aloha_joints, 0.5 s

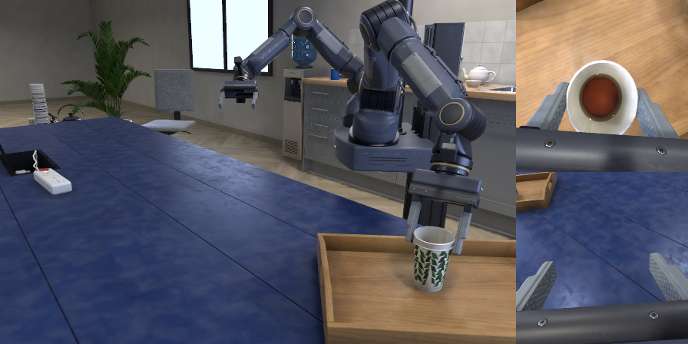R joints -16 51 3 85 60 49 63, 512 147 997, -3 91 -42, 100 3 0, 100. L joints 78 39 -34 73 61 44 106, 42 806 846, 21 38 -90, 88 -48 0, 68. Torso joints 497. Camera 261 1496 1172, 13 -95 -29, -99 -13 -1
[1.356, 0.683, -0.600, 1.273, 1.064, 0.776, 1.854, 0.62, -0.283, 0.888, 0.057, 1.476, 1.043, 0.850, 1.108, 0.91, 0.497]

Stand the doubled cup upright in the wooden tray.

[1.354, 0.684, -0.602, 1.272, 1.061, 0.777, 1.858, 1.00, -0.283, 0.888, 0.057, 1.476, 1.043, 0.850, 1.108, 0.91, 0.497]
